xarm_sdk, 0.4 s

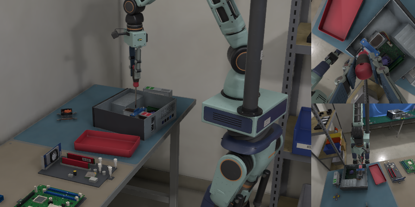R 469 102 286, 0 0 -100, 90 -43 0, 29. Base. Camera -775 1574 945, 56 -73 -38, -79 -61 0
arm.set_servo_cartesian([468.8, 102.2, 286.2, 179.8, -0.1, 64.5])
arm.set_gripper_position(177)
base.move(0.0, 0.0, 0.0)

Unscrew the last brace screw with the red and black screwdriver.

arm.set_servo_cartesian([476.2, 109.5, 263.2, 179.7, -0.2, 93.7])
arm.set_gripper_position(119)
